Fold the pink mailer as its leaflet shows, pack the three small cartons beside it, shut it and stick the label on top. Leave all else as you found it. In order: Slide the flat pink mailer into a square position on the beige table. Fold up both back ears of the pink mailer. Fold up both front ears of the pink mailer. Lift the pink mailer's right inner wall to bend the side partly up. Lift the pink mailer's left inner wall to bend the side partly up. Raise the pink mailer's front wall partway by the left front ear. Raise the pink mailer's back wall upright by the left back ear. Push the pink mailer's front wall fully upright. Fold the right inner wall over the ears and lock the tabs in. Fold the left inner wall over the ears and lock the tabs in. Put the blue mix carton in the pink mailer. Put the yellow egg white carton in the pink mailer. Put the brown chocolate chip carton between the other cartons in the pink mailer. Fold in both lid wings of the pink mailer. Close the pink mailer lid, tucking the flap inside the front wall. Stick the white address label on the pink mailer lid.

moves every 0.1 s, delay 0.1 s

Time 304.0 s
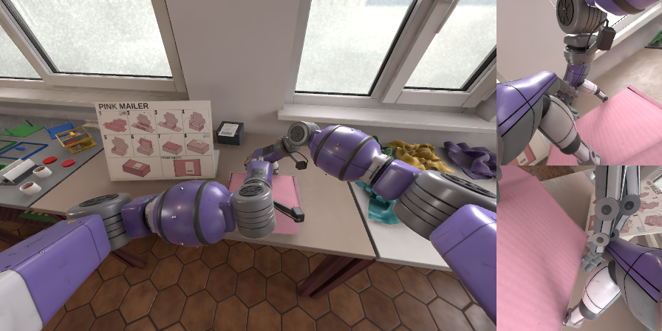C543 R513611358502598521401499513078t515501624i521593625m504593625r487594622e577558287 L511596332504591542491542410096t516507624i521394624m504394626r487393622e432576289 E506543

Ri501500500 Lt499505499
Lt499505499
Lt499505499
hold
L499503489497499501500
L498506474492498501500t500502499e505505498
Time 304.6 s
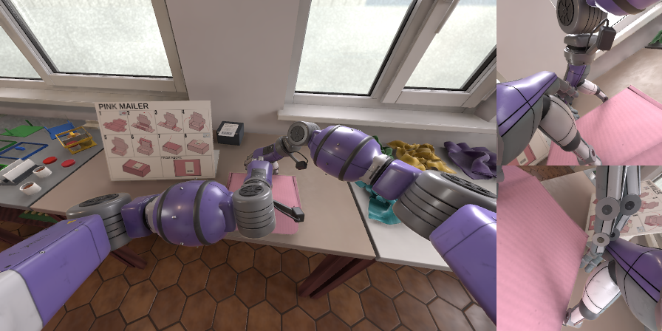C543 R513611358502598521401499513078t515501624i521593625m504593625r487594622e577558287 L511596332504591542491542410096t515512623i521394624m504394626r487393622e432576289 E506543

L498512468489499501500e505508496
L498517470489499501500t500499500e503510494
L498520480493500501500
L499520490
L500519495505500500500t500499501
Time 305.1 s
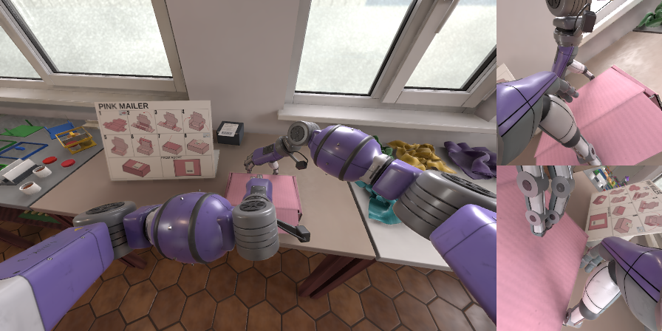C543 R513611358502598521401499513078t515501624i521593625m504593625r487594622e577558287 L510603318502596527492527404096t515513622i521394624m504394626r487393622e433580287 E506543

L500516495512500499500
L499513493516500498500
L499510492517500498500e497508492
L499510494515500499500e499506494
Ri499500500 L500509499512500499500t501500500
